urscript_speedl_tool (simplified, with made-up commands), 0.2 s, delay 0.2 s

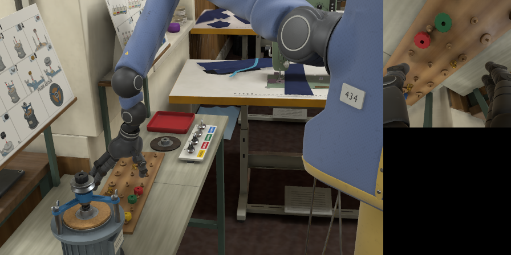R -271 869 1428, -29 94 18, -83 -16 -53, 152, tips 0 -89 177, 15 88 179, -15 87 178. Base. Camera 936, -2 44 90, 100 4 0

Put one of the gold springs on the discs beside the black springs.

speedl(in_tool([-0.010, 0.005, 0.007, -0.18, 0.22, -0.77]), a=5)
rq_move(54)
set_thumb([0.000, 0.026, 0.000])
set_index([0.000, -0.045, 0.000])
set_middle([0.000, -0.044, 0.000])
set_base([0.000, 0.000, 0.00])
